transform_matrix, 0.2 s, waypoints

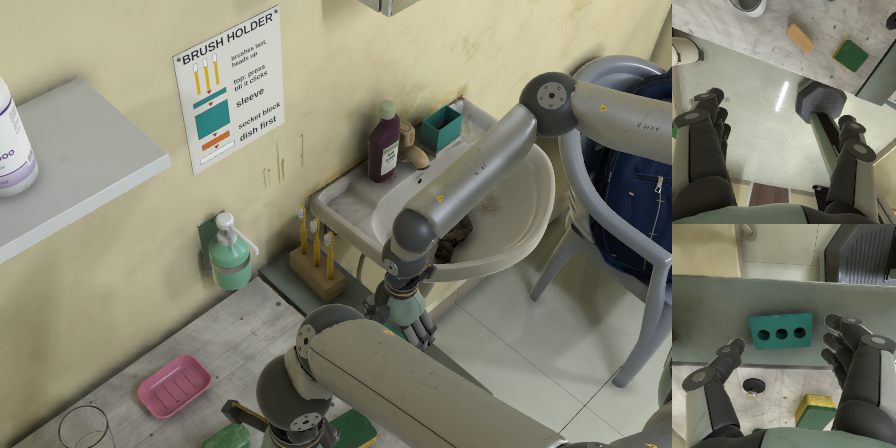R 543 11 42, 0 0 -100, -99 13 0, 91, tips 0 -56 145, 23 53 147, 0 53 147, -23 53 147. L 460 447 338, 0 0 -100, 0 -100 0, 126, tips 0 76 145, 23 -74 147, 0 -74 147, -23 -74 147. Base. Camera 233 755 1259, 34 -57 -75, -85 -53 1
right matrix: -0.132 -0.991 -0.003 0.543 -0.991 0.132 0.005 0.011 -0.004 0.003 -1.000 0.042; gripper: 0.091; thumb: 0.000 -0.056 0.145; index: 0.023 0.053 0.147; middle: 0.000 0.053 0.147; ring: -0.023 0.053 0.147
left matrix: 1.000 0.000 -0.002 0.460 0.000 -1.000 -0.002 0.447 -0.002 0.002 -1.000 0.338; gripper: 0.126; thumb: 0.000 0.076 0.145; index: 0.023 -0.074 0.147; middle: 0.000 -0.074 0.147; ring: -0.023 -0.074 0.147
base: 0.000 0.000 0.000

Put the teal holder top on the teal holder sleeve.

right matrix: -0.132 -0.991 0.000 0.546 -0.991 0.132 0.006 0.011 -0.005 0.001 -1.000 0.023; gripper: 0.092; thumb: 0.000 -0.055 0.145; index: 0.023 0.054 0.147; middle: 0.000 0.054 0.147; ring: -0.023 0.054 0.147
left matrix: 1.000 0.000 -0.001 0.460 0.000 -1.000 -0.001 0.447 -0.001 0.001 -1.000 0.338
